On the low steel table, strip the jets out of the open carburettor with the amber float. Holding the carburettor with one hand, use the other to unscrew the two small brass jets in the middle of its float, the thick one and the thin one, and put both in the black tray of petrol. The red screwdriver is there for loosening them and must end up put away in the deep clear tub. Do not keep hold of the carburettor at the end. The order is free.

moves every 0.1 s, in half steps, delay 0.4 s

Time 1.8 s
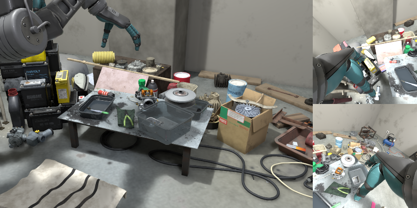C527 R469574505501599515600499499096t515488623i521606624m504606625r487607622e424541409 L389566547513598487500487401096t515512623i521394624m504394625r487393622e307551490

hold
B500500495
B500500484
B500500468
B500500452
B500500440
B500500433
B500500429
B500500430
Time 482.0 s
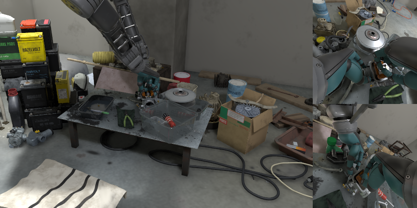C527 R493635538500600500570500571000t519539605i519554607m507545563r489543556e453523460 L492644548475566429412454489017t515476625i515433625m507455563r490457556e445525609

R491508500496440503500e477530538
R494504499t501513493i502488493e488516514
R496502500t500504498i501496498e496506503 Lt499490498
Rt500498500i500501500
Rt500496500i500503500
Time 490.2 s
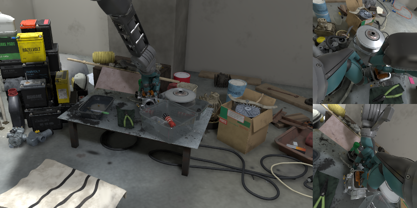C527 R494634539501600501511499599000t520540606i519554607m506545563r490543556e456517473 L492644548475566429412454489017t515476624i515433625m507455563r490457556e444525608

Rt500497500i500502500
Rt500495502i499504500
R496504500t500495500i499505500
hold
Rt500498500i500503500m500500502r500499501
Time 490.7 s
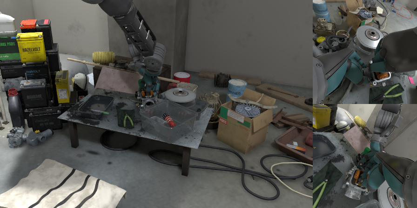C527 R494634539500600500492500600000t520539606i519554607m506545563r490543556e454519477 L492644548475566429412454489017t515476624i515433625m507455563r490457556e444525609

Rt499500500m500499505r500499505
R500498500500510500500t498500500i500502500m500500506r500498506
R500496500500528500500t498499500m500500506r500498506e511488470
R502496501500554500500m500500506r500499505
R502498501501578498500m500500502
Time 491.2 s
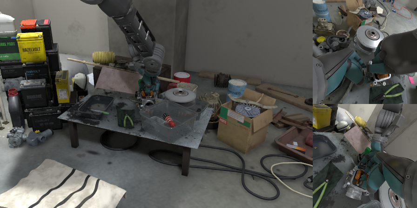C527 R493635539500600500492500600003t520534606i518559607m506545565r490542558e454520477 L492644548475566429412454489017t516476624i515433625m507455563r490457556e445525609

R500498500501594498500m500500502r500500502
R497500501501598498500m500500502r500500501
R497500501501598498500m500500502e474546463
R496502503500598500500m500500501e447582458
R496502494497600501500m500499501
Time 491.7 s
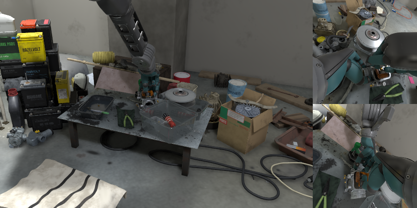C527 R493634539500600500546500589004t518533606i518561607m506544572r490540565e457515468 L492644548475566429412454489017t516476624i515433625m507455563r490457556e445525608

R498502495498600499500
R499500502499600497500
R499500502499600497500e461538570
R498500504499578497500 Lt499491498
R499500502498538499500
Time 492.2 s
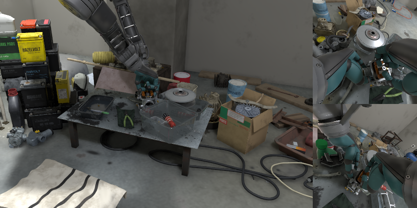C527 R492634538499600500598501518004t518533606i518561607m506543574r490540566e447531464 L492644548475566429412454489017t516476624i515433625m507455563r490457556e445525608

hold
hold
hold
hold
Rt499505500i500496500
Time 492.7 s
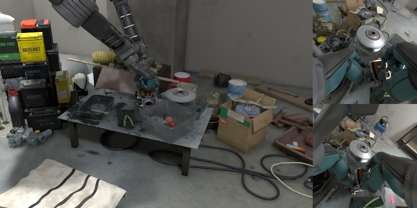C527 R491634538499600500594501465004t518533606i518561607m507543575r490540566e441536475 L492644549475566429412454489017t516476624i515433625m507455563r490457556e445525608

hold
Rt500504500i500496500
Ri500495500
hold
Rt500501500i500500501
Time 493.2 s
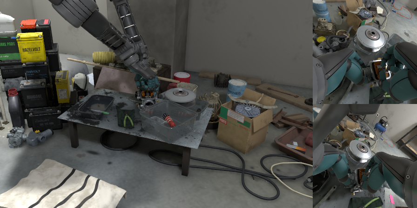C527 R492634538500600500594500465000t517536606i518558608m507543574r490540566e441536475 L492644548475566429412454489017t515476624i515433625m507455563r490457556e445525608

Rt500502500i500501500
Rt500503500
Rt500504500
Rt500499500i500499499
Rt500503497i501494497m500500498r500500499
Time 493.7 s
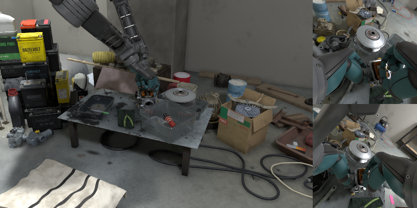C527 R492634538500600500594500465000t518539606i519556608m507543574r490540566e441536475 L492644548475566429412454489017t515476624i515433625m507455563r490457556e445525608

Rt501509493i502488493m500500497r500500497
Rt503516489i504484489m500500497
Rt503517489i503483489m500500497r500500497
Rm500500497r500500497
Rm500500497
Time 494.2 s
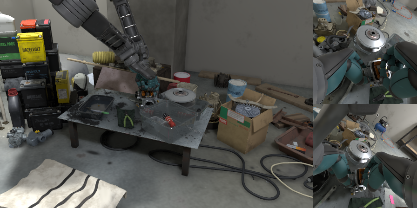C527 R492634538500600500594500465000t518540606i520555608m507543573r490540565e441536475 L492644549475566429412454489017t515476624i515433625m507455563r490457556e445525608

Rm500500497r500500497
R496502503m500500497r500501497
R495508502
R490514502500494500500m500500497r500501498
R491516500500456500500
